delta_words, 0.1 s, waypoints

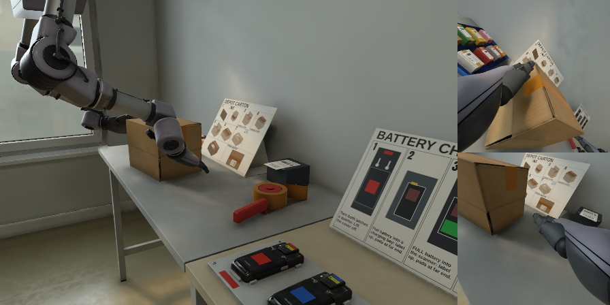R -169 357 1012, -31 91 28, 61 -4 79, 30, tips 56 104 74, 30 143 97, 5 154 102, -20 145 98, -44 122 85. L -411 259 1397, 69 4 -72, -71 -10 -69, 29, tips 56 -104 74, 30 -143 97, 5 -154 102, -20 -145 97, -44 -122 85. Base. Camera 434, 0 26 96, 100 -1 0

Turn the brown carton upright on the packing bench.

R left 60 up 25 away 69 tipaway 18 cw 7 tipleft 20 open 1t501501500i500500500m500499500r500500500l500500500 L left 11 down 5 near 16 tipnear 1 close 1i500500501m500500499r501500500l500500500 B500499500
